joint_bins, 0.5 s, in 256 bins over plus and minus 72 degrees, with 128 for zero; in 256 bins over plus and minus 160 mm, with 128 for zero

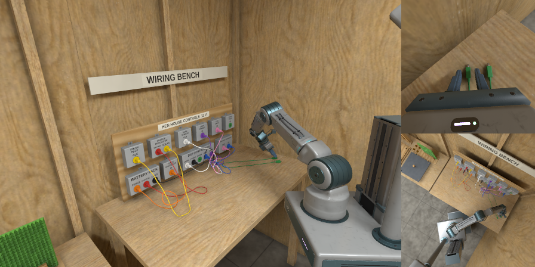R joints 65 62 -20 68 -21 55 106, 97 -654 35, -56 -13 -82, -21 98 0, 31. Torso joints 520. Base. Camera 451 763 658, 9 -95 -31, -100 -8 -5

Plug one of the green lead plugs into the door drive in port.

128 130 128 128 128 127 129 71 128 128 128 128
